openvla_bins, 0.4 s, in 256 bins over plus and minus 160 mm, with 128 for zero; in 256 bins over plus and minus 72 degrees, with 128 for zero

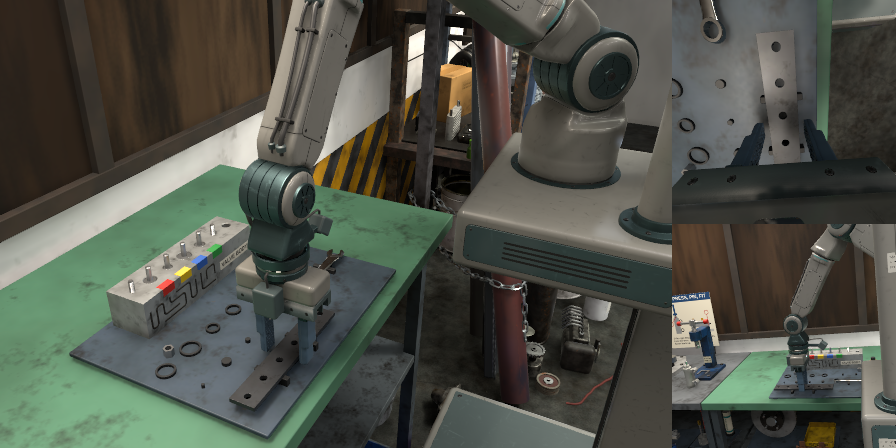R -65 161 793, 1 88 47, 89 21 -40, 48. Base. Camera 556, 0 -88 -47

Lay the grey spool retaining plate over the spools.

128 126 127 128 128 128 0 128 128 128
